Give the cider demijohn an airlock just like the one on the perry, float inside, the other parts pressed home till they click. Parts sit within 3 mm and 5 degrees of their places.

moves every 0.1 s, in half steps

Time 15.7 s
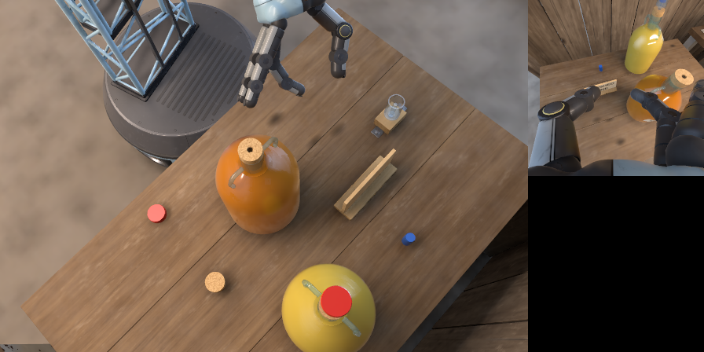C571 R511679356533561428410498457051t500461675i530624657m500536678r470625657e430538390

R584552543499480497500
R580558537499482497500e560578438
R580564533499482497500e559584440
R577570529500482496500
R574574526500482496500
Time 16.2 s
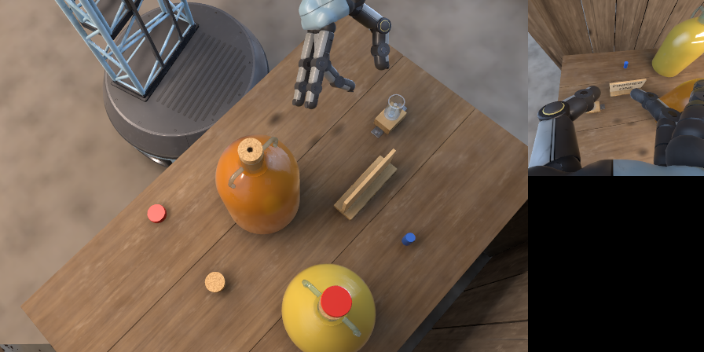C571 R533695366546560434418499443051t500461675i530625657m500536678r470625657e447558375

R571578523499482497500
R564580518499484497500
R557582515501486498500
R547574511501488498500
R536564508501490498500e526574474
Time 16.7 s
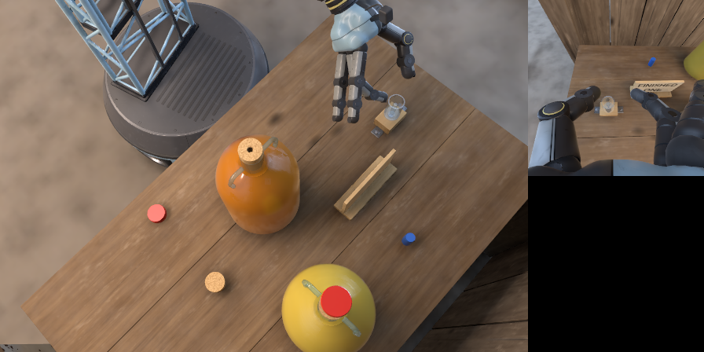C571 R549715371555559441426500432051t500461675i530625657m500536678r470624657e462581367

R522550505501492498500e517556481
R509538499e510540487
R503522499500498500500
R502508501
R500500500
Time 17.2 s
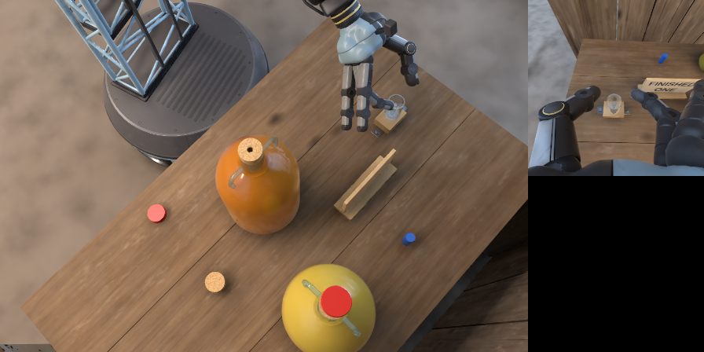C571 R553724371557559443429500430051t500461675i530625657m500536678r470624657e465590364

hold
hold
hold
R499516502t500501500m500499500
R501534503m500497500
R501552503t500507499i500496503m500489498r500497502
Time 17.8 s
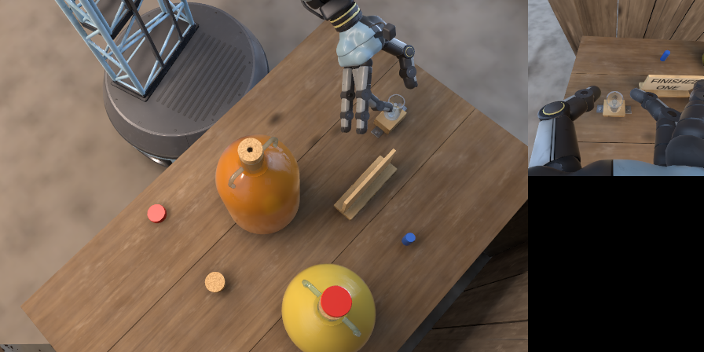C571 R553728371557559443429500430049t500462675i530624657m500534678r470624657e466593363

R499558502t500502500i500500499m500499500r500500499
R499556502t500505500i500499501m500494499r500499501
R500548500t500498501i500503498m500505501r500503498
R497538501
R498526499
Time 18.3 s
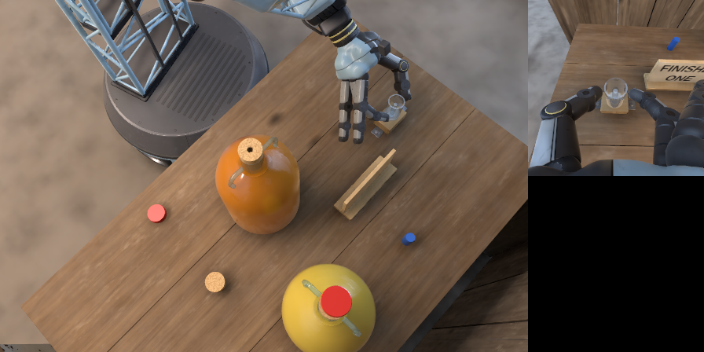C571 R553741372557559443429500430046t500464676i530625657m500533678r470625657e470606361

R500512500t500499500
hold
R499500502
hold
Rt500502500m500499500
Rt500505500m500495500
Rt500508500m500492500
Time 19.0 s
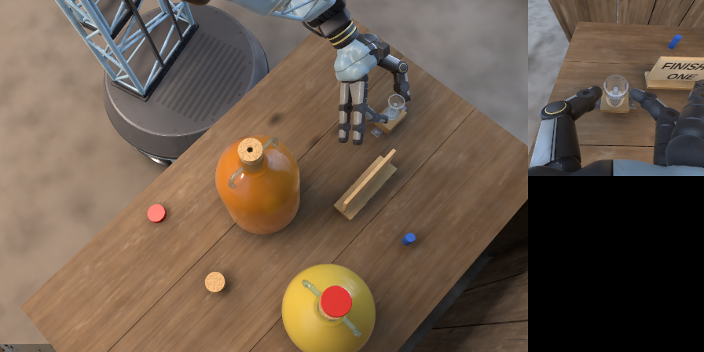C571 R553742372557559443429500430045t500465676i530625657m500533678r470624657e470607361

Rt500511500m500490500
Rt500504500m500497500
Rt500507498i500498501m500489497r500499501
Rt500517494i500495504m500473489r500496504
Rt500527488i500493506m500458479r500492506
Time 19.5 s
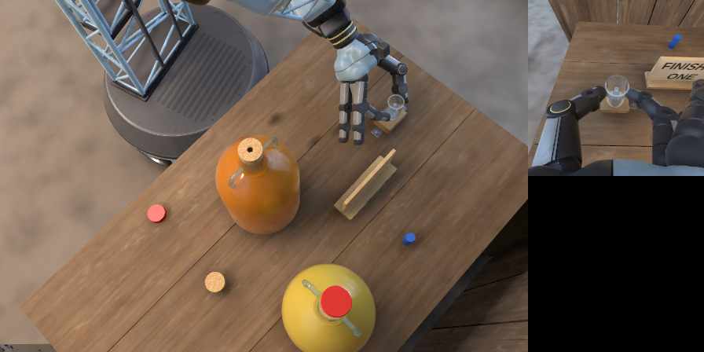C571 R553742372557559443429500430030t500472676i530622659m500526677r470623658e470607361

R500498500t500528488i500492506m500458479r500491507
R500488500t500530487i500492506m500458479r500492506
R500474500t500529488i500492506r500492506
R500458500i500492505r500492505
R500446500i500492505r500492505
